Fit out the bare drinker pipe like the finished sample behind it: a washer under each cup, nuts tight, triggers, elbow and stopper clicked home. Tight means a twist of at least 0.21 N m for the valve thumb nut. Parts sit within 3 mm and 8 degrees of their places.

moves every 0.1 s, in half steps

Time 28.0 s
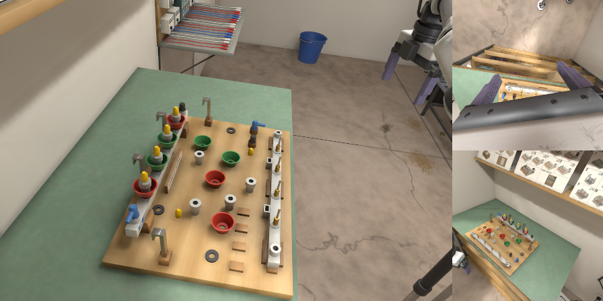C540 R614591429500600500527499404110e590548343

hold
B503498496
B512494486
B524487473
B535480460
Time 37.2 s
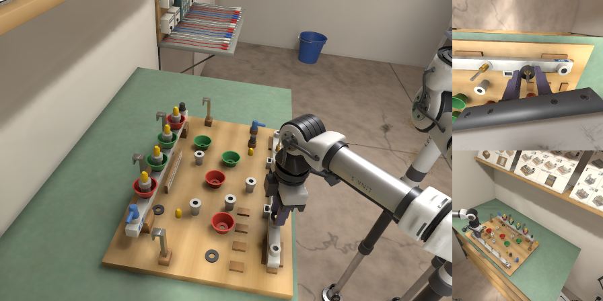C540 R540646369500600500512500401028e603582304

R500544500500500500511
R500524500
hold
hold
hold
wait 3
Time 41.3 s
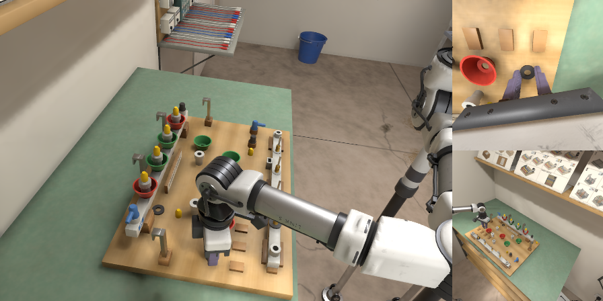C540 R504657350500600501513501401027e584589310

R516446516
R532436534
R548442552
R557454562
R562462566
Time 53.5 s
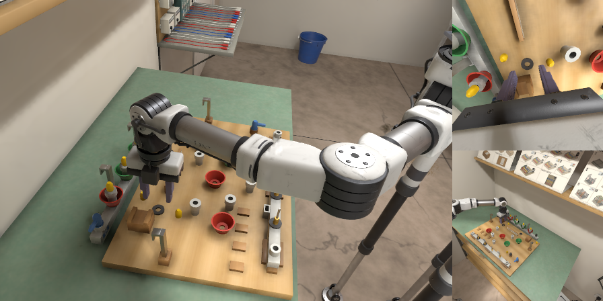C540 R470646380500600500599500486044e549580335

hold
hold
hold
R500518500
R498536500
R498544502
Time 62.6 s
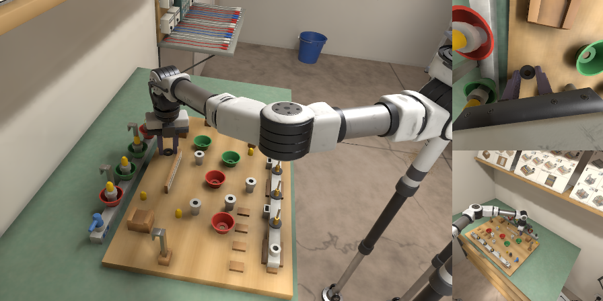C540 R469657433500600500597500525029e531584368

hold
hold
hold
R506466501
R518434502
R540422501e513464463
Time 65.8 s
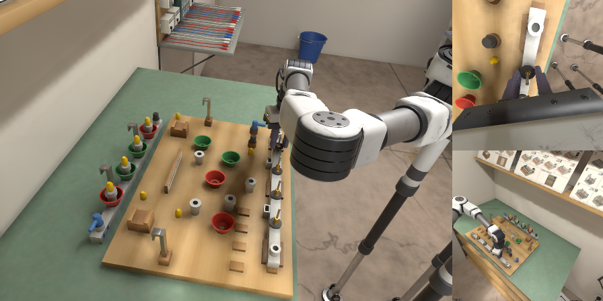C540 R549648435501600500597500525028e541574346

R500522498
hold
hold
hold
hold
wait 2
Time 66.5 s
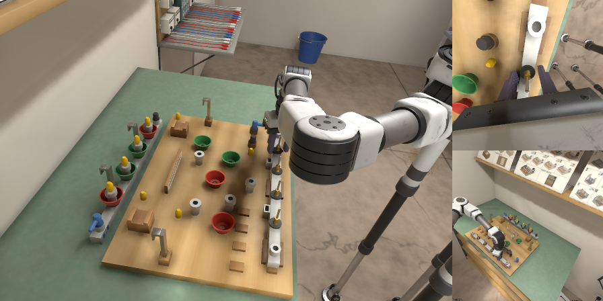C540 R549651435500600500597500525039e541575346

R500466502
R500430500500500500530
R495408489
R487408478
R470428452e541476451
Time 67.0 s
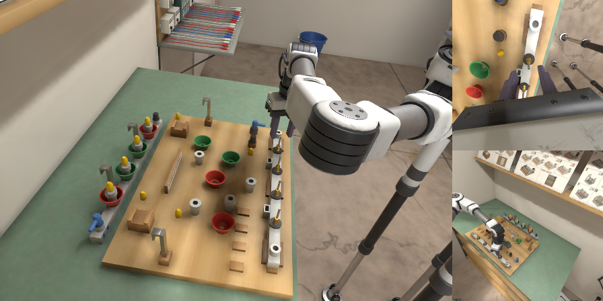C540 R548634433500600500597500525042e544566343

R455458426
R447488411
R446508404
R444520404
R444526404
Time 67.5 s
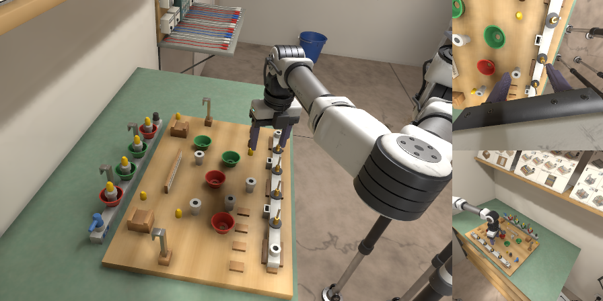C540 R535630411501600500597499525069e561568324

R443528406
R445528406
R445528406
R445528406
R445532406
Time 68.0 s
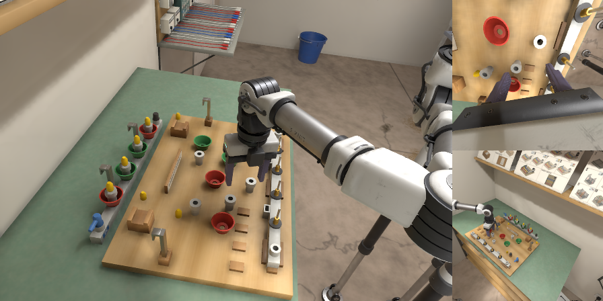C540 R520638386501600501597499525069e574573314

R447534411e528524483
R457538426e520528488
R468536448
R483522472
R495508491
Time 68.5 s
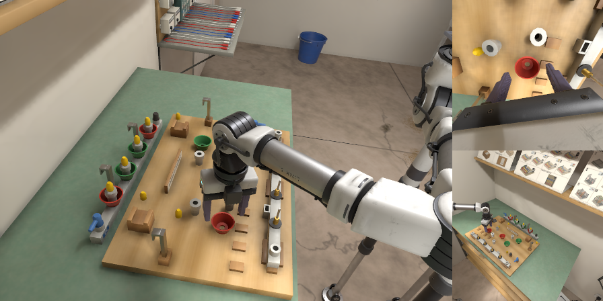C540 R509646369500600501597499525069e579578312

hold
hold
hold
R500514500
R500528500
R500536500
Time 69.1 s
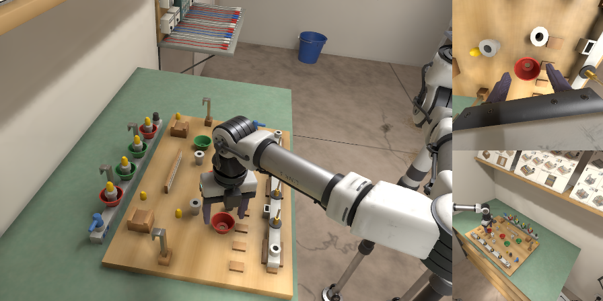C540 R509649369500600500597500525069e579580312

R500532500
R500520500
hold
hold
R500500500500502500475
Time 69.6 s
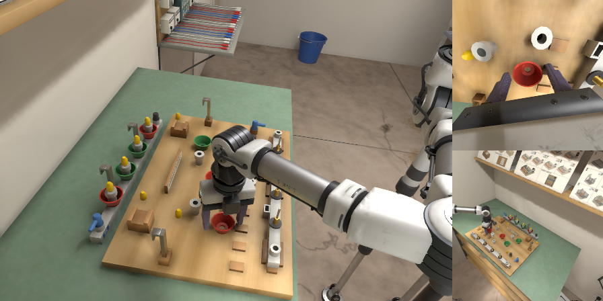C540 R509654369500600500597500525069e578582312

hold
R500500500500500500500
hold
hold
hold
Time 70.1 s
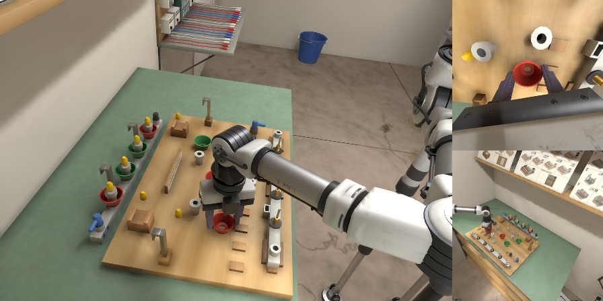C540 R509654369500600500597500525053e578582312

hold
hold
R506470501
R516442500
R536428499
R556430501
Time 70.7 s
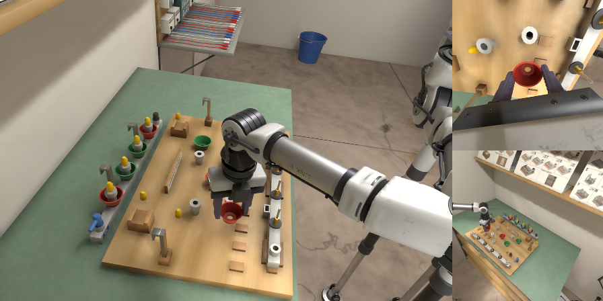C540 R515642369500600500597500525053e582576310

R572438501
R580448502
R585456501e567480482
R583464500e567486484
R564484500e554496487
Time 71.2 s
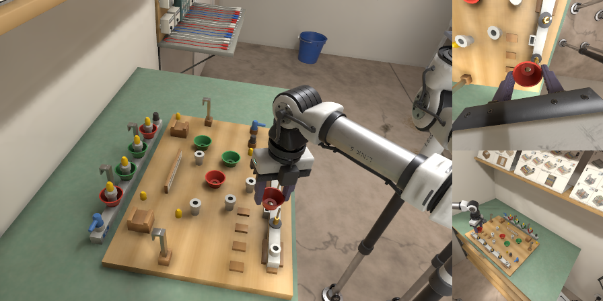C540 R536630369500600500597500525053e599569305

R544502502
R522508501500500500500
hold
hold
hold
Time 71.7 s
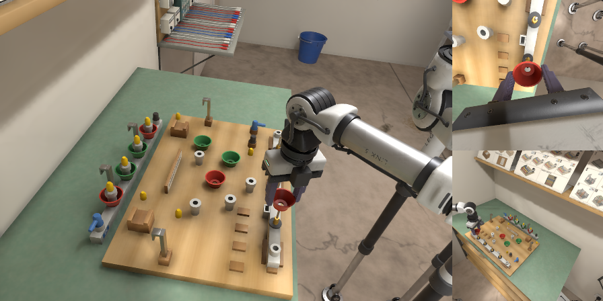C540 R540631369500600500597500525053e603570304

R500518500
R500538498502500498500
R498552498
R500556500
R500550500
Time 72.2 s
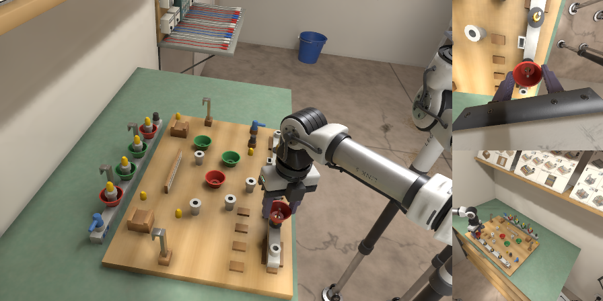C540 R540642369501600501597499525053e603575304

R500540500500500500511
R500522500
hold
hold
hold
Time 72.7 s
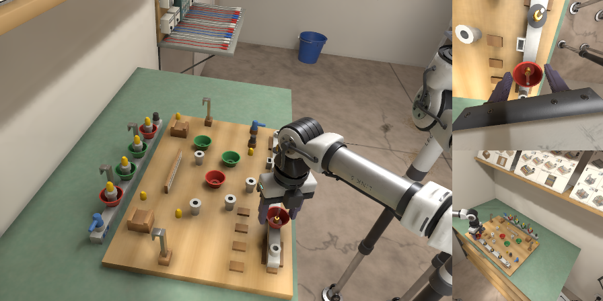C540 R540646369501600501597499525064e602577304

hold
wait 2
R497464506500500500506
R492430517
R480426544
R469444571
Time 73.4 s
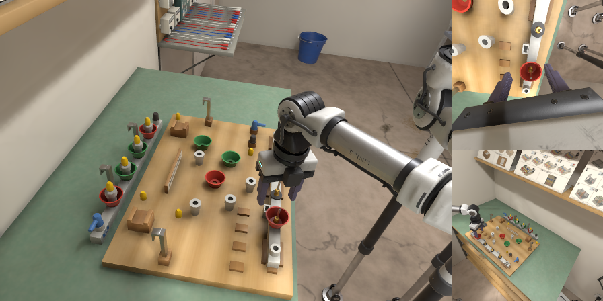C540 R537634376500600501597499525070e598571305

R458472591
R455494601
R454508605
R454514605e387512564
R455520603
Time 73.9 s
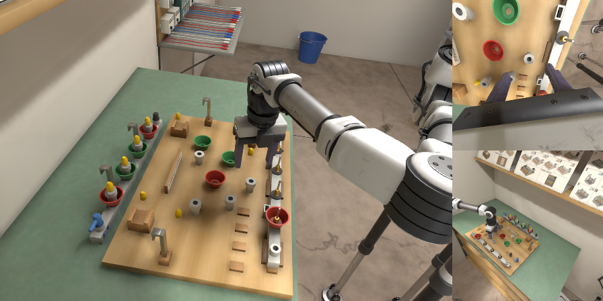C540 R525633402501600501597499525070e567569319

R455524603
R455532599500500502500
R460542592
R471550567
R483550540
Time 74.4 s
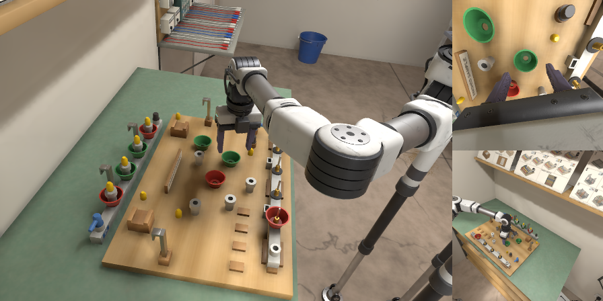C540 R516644424501600500597499525070e546574339

R492532517
hold
hold
hold
hold
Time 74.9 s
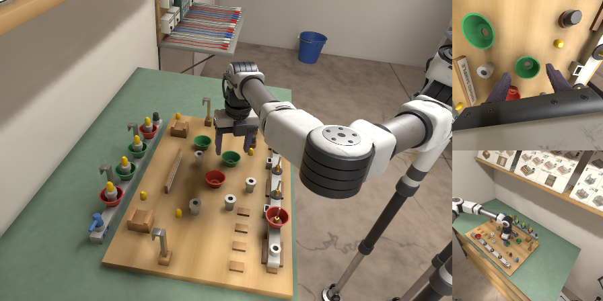C540 R515647426500600500597500525070e544576341

R498514498
R498528498
R500534500
R500532500
R500520500
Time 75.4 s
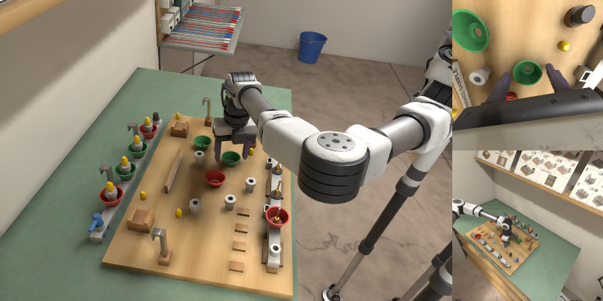C540 R515653426501600501597499525070e544579341

R500508500498500500500
hold
R500500500500500500474
hold
hold
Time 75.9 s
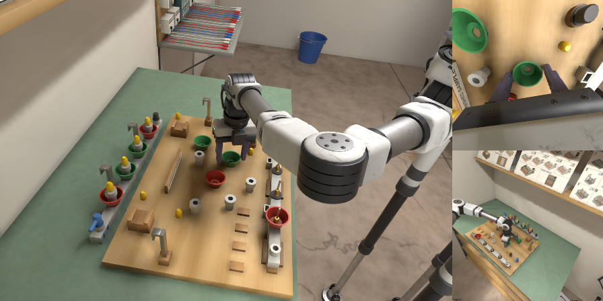C540 R515654426501600500597499525055e544580341

hold
hold
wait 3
R507480491
R517458480
R531446460
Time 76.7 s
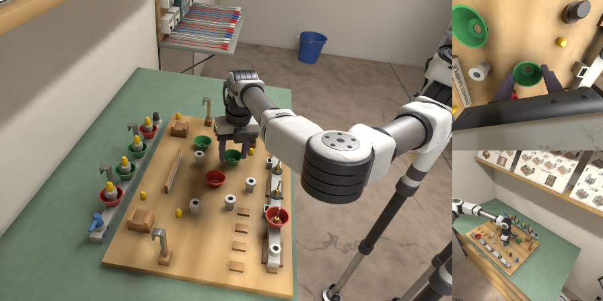C540 R516650424500600500597500525053e546577339

R545446445
R552450436
R555454432e566480438
R555456432
R557458431
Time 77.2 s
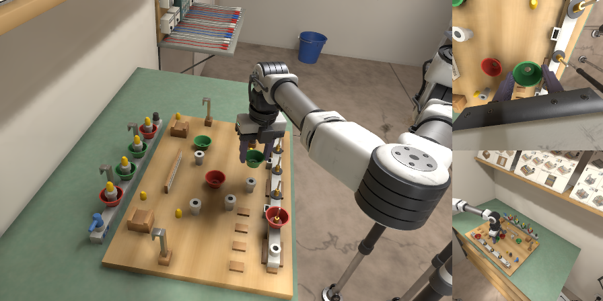C540 R530636407500600500597500525053e562570323

R557462429
R555468432
R545486445
R531502462
R516506482
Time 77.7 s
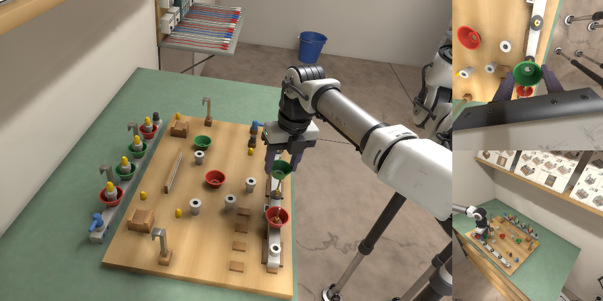C540 R542631392500600500597500525053e583567311

R505502495500500500500
hold
hold
R500518500
R500536498
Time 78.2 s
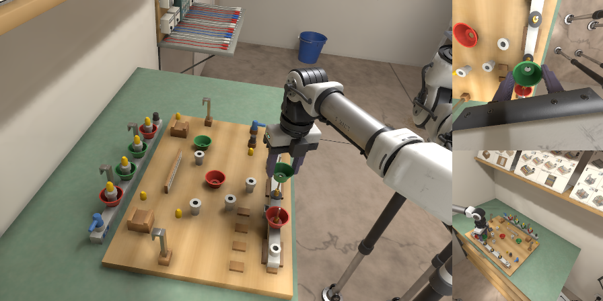C540 R543632391500600500597500525053e584568310

R500552500
R500556500
R502550500
R502538500500500500511
R500522500
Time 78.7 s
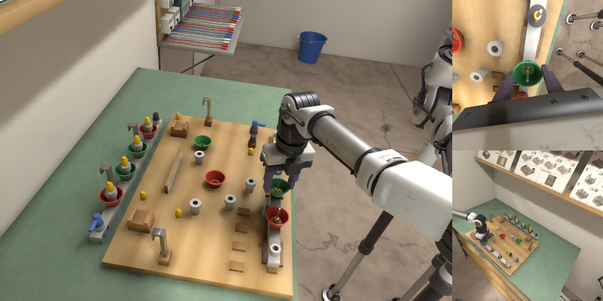C540 R543645391501600500597499525053e582574310

hold
hold
hold
hold
R495474505500500500506
R486452514
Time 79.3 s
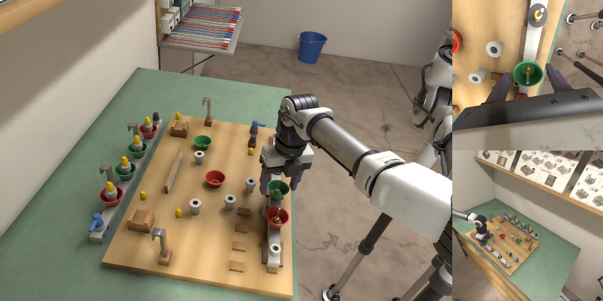C540 R543644391500600500597499525070e582574310

R467452534
R447466554
R433484568e411500551
R430498572e410512559
R430508574e413512568
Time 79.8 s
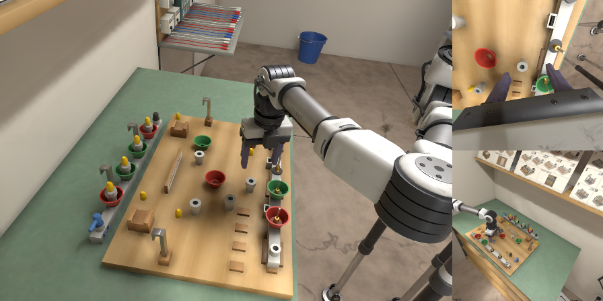C540 R529637405501600500597499525070e563571322

R428512574
R428514574
R428512574
R430512574
R430514574
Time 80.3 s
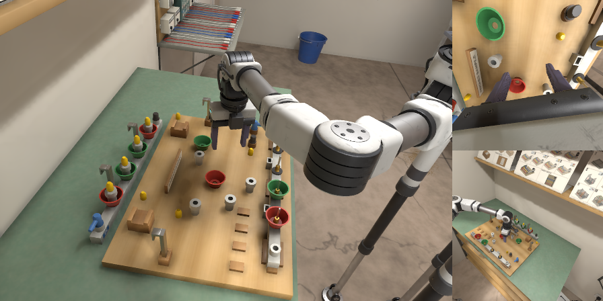C540 R510640425501600500597499525070e544574342

R428518572
R431522570
R444526557
R461528539
R477518519
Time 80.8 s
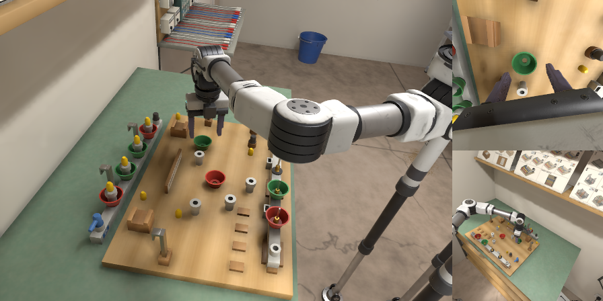C540 R495646441501600500597499525070e534578360

hold
hold
hold
R500516498
R500530498
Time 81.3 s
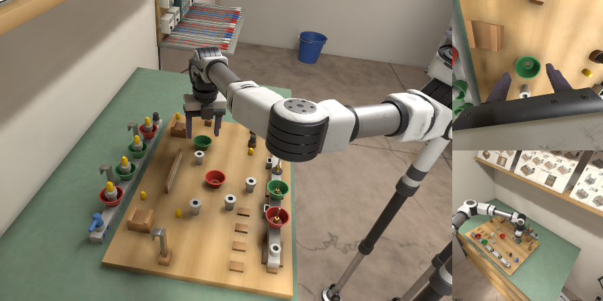C540 R494647442500600500597500525070e533579361

R500536500
R500532500
R502520500
hold
hold
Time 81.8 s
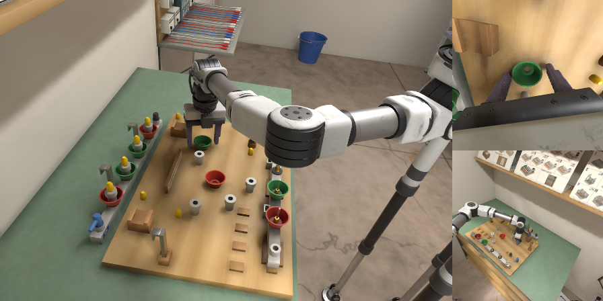C540 R494654442500600500597499525070e533582361

R500500500500500500474
hold
hold
hold
hold
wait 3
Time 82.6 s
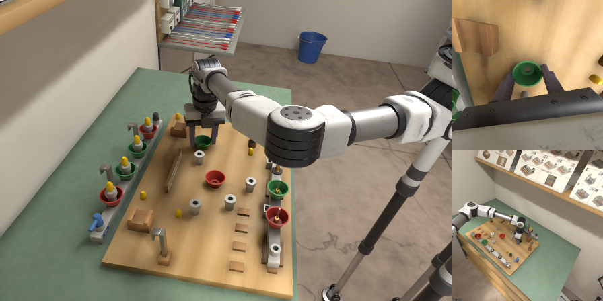C540 R494654442501600500597499525053e533582361

R511480493
R526460485
R548450472
R569452462
R580456456e535476434
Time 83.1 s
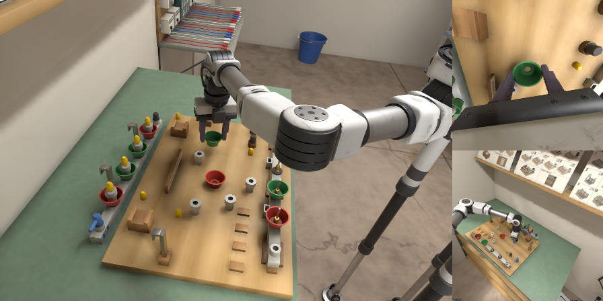C540 R503645437500600500597500525053e537576353

R584460454e536484438
R586464455e540482437
R587466453
R587466453
R587466453
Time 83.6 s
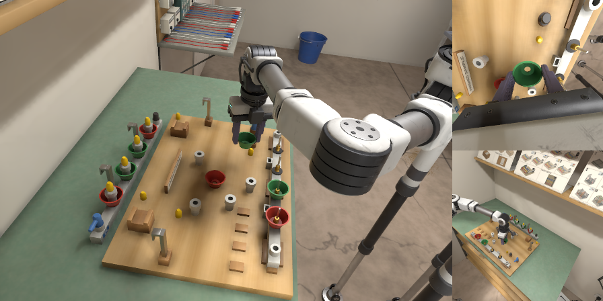C540 R526635424500600500597500525053e548570336

R587470453
R584476454
R569490462
R550504472
R526508485
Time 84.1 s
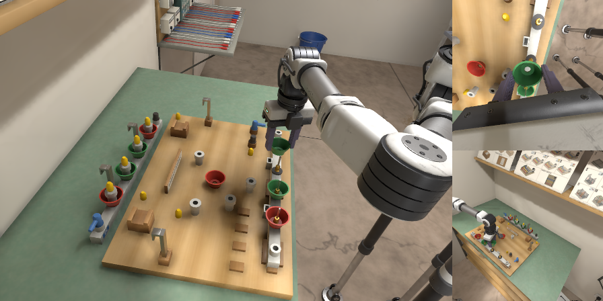C540 R545631413500600500597500525053e561567324

hold
hold
hold
R500518500
R500536502
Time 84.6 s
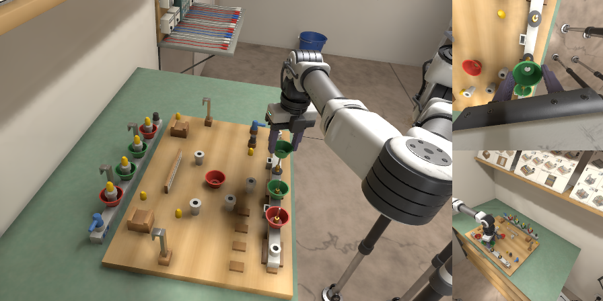C540 R546632413501600500597499525053e561568324

R500550502
R500556500
R502550500
R502538500502500500511
R500522500
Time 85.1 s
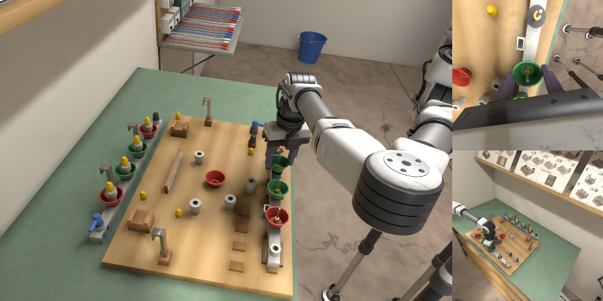C540 R546645413501600500597499525053e560574324

R500508500500500500500
R500500500
hold
hold
R498466500500500500506e504488497
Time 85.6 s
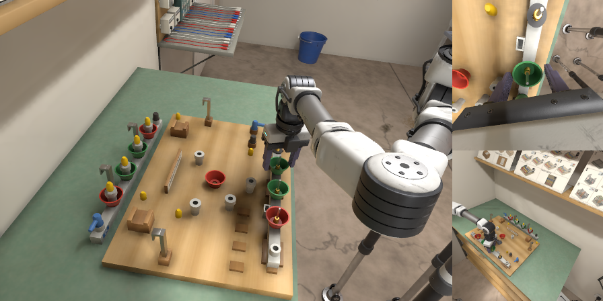C540 R546646413501600500597499525069e560574324

R494434499e506474499
R476426495
R455438490
R427468485
R408500480
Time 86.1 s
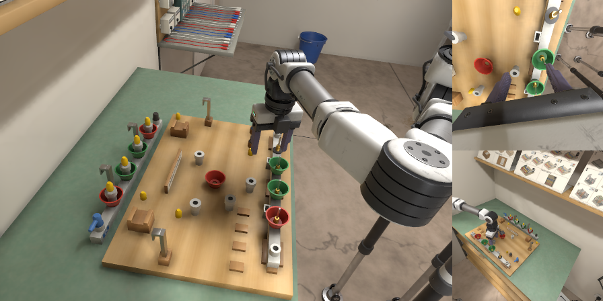C540 R534631411501600500597499525070e561568324

R402524478
R402536479
R404544480
R410550480
R427550485
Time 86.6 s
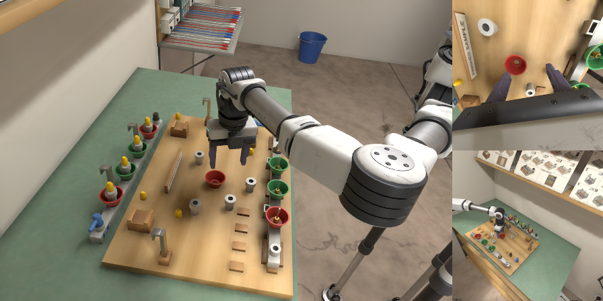C540 R509642405502600501597498525070e556574327

R447544489
R472528494
hold
R500500500
hold
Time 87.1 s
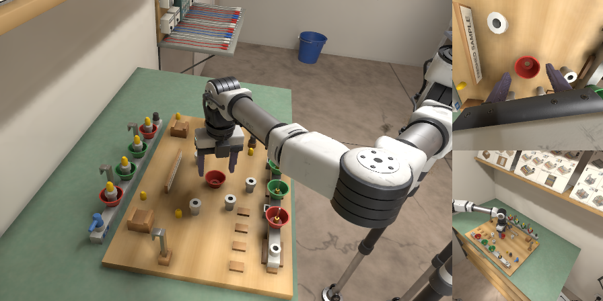C540 R504647404501600501597499525070e554577329

R500502500
R500514500
R500526502
R500532502e496522503
R500532500
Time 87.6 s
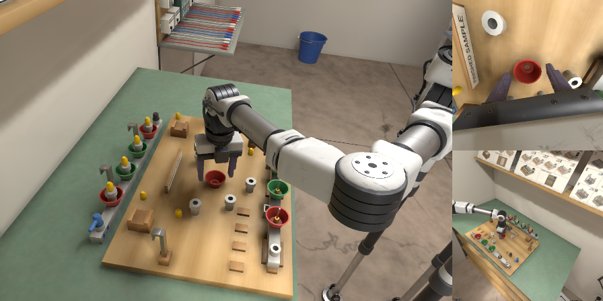C540 R504652405501600501597499525070e554580330

R500520498
R500506500
hold
R500500500500500500474
hold
R500500500
hold
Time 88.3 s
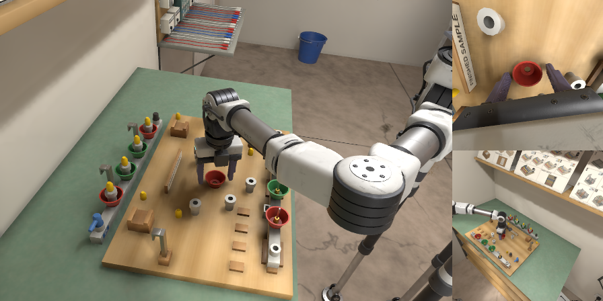C540 R504654404501600501597499525066e554581330

hold
hold
hold
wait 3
R502478500
R507456505
